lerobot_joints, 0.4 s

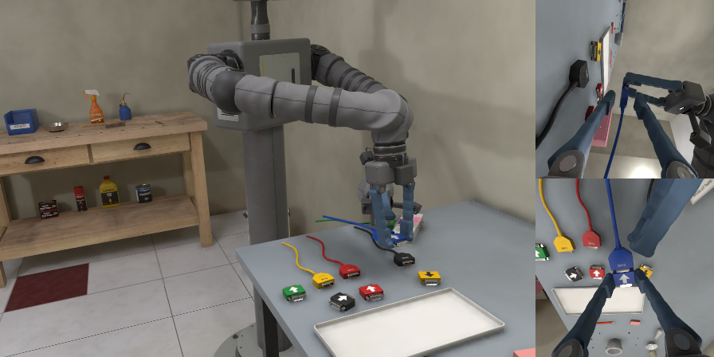R joints 87 32 -97 62 -120 90 -161, 698 -285 98, 12 -3 -99, 26 96 0, 39. L joints 69 1 -117 66 -51 -46 72, 643 -230 88, 63 -78 1, 0 1 100, 38. Camera 1143 -1040 492, -70 65 -29, 69 72 -6
{"right_j1.pos": 87.2, "right_j2.pos": 32.3, "right_j3.pos": -97.4, "right_j4.pos": 61.8, "right_j5.pos": -120.1, "right_j6.pos": 90.5, "right_j7.pos": -160.9, "right_grip.pos": 31, "left_j1.pos": 69.0, "left_j2.pos": 0.9, "left_j3.pos": -117.3, "left_j4.pos": 66.0, "left_j5.pos": -51.4, "left_j6.pos": -45.9, "left_j7.pos": 71.7, "left_grip.pos": 30}

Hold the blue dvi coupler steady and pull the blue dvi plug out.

{"right_j1.pos": 87.2, "right_j2.pos": 32.3, "right_j3.pos": -97.3, "right_j4.pos": 61.8, "right_j5.pos": -120.0, "right_j6.pos": 90.5, "right_j7.pos": -160.9, "right_grip.pos": 24, "left_j1.pos": 68.2, "left_j2.pos": -5.9, "left_j3.pos": -118.1, "left_j4.pos": 56.5, "left_j5.pos": -52.9, "left_j6.pos": -43.8, "left_j7.pos": 75.4, "left_grip.pos": 31}
